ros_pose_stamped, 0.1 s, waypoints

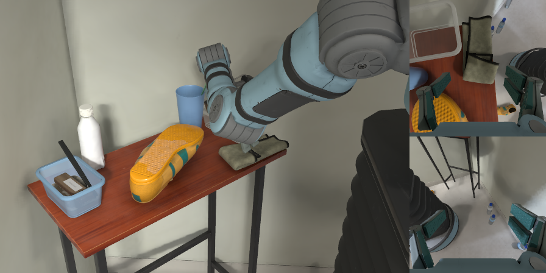R 420 -306 28, 26 73 -63, 93 -37 -4, 120. L 491 353 81, 24 -23 -94, -77 -64 -4, 106. Camera -495 345 660, 86 7 -51, 9 -100 0
right_pose: {position: {x: 0.4204, y: -0.3062, z: 0.0282}, orientation: {x: -0.753, y: -0.498, z: -0.345, w: 0.257}}
right_gripper: {position: 0.1200}
left_pose: {position: {x: 0.4913, y: 0.3526, z: 0.0807}, orientation: {x: 0.891, y: -0.421, z: 0.162, w: 0.054}}
left_gripper: {position: 0.1059}

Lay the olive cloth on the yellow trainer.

right_pose: {position: {x: 0.4198, y: -0.3061, z: 0.0295}, orientation: {x: -0.753, y: -0.498, z: -0.345, w: 0.257}}
left_pose: {position: {x: 0.5090, y: 0.3285, z: 0.0663}, orientation: {x: 0.910, y: -0.361, z: 0.191, w: 0.068}}
